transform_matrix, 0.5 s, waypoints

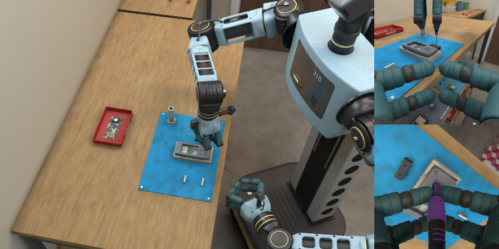R 414 -27 75, 2 2 -100, -12 99 1, 3, tips 18 -10 107, 19 9 107, -19 5 109, -19 -4 109. L 375 142 76, 11 -99 -12, -99 -11 0, 3, tips 19 10 109, 19 -10 109, -19 -10 109, -19 10 109. Base. Camera 707 680 1135, -19 -59 -79, -95 31 0
right matrix: -0.992 -0.121 0.020 0.414 -0.121 0.993 0.015 -0.027 -0.022 0.013 -1.000 0.075; gripper: 0.003; thumb: 0.018 -0.010 0.107; index: 0.019 0.009 0.107; middle: -0.019 0.005 0.109; ring: -0.019 -0.004 0.109
left matrix: 0.011 -0.993 0.114 0.375 -0.115 -0.114 -0.987 0.142 0.993 -0.002 -0.116 0.076; gripper: 0.003; thumb: 0.019 0.010 0.109; index: 0.019 -0.010 0.109; middle: -0.019 -0.010 0.109; ring: -0.019 0.010 0.109
base: 0.000 0.000 0.000

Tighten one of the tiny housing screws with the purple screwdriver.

right matrix: -0.958 -0.286 0.015 0.412 -0.286 0.958 0.017 -0.024 -0.019 0.012 -1.000 0.081; gripper: 0.000; thumb: 0.018 0.000 0.100; index: 0.028 -0.006 0.093; middle: -0.019 -0.013 0.092; ring: -0.019 0.014 0.092
left matrix: 0.012 -0.993 0.114 0.375 -0.115 -0.114 -0.987 0.141 0.993 -0.001 -0.116 0.076
